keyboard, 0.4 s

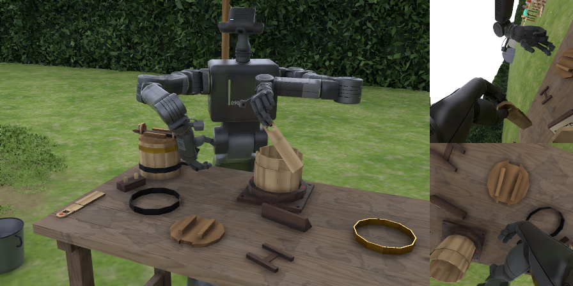R -16 428 1217, 66 36 66, -29 93 -22, 54, tips 15 12 124, 24 81 126, 6 81 125, -10 40 66, -21 39 60. L 176 344 1299, 31 65 -69, 55 47 69, 4, tips 15 -38 125, 24 -56 125, 6 -57 125, -10 -42 56, -22 -42 51. Base. Camera 638, 0 31 95, 100 0 0

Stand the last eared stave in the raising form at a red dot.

R> a65 f18 w12 k11 q13 l1 x1 L> d20 r2 w3 q11 j6 x4
